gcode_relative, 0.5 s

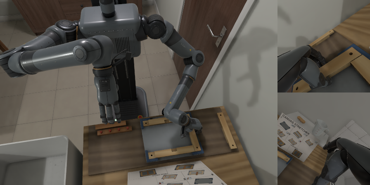R 505 4 490, 0 0 -100, 100 0 0, 96, tips 17 -13 122, 29 106 123, 6 107 125, -18 107 121. L 504 407 45, 9 4 -100, 5 -100 -3, 36, tips 17 -19 124, 26 -71 125, 6 -71 125, -15 -71 121. Base. Camera 808 78 1065, -52 3 -85, 10 99 -3

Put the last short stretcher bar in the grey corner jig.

T2 G91 G1 X0.6 Y8.0 Z28.1 A0.0 B0.0 C0.0 S55.9
T2 M100 (thumb) -0.1 9.3 0.1
T2 M100 (index) 1.7 -12.4 -0.8
T2 M100 (middle) 0.0 -12.2 0.1
T2 M100 (ring) -1.3 -10.4 0.1
